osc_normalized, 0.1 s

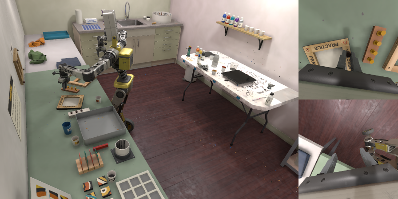R 320 -320 121, 0 0 -100, -99 13 0, 70. L 388 409 102, 13 -1 -99, -10 -100 0, 14. Base. Camera -581 1846 1097, 11 -82 -56, -98 -18 6

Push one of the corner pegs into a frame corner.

[0.000, 0.000, 0.000, 0.000, 0.000, 0.000, -0.28, 0.104, -0.147, -0.004, 0.000, 0.000, 0.000, 0.99, 0.000, 0.000, 0.000]
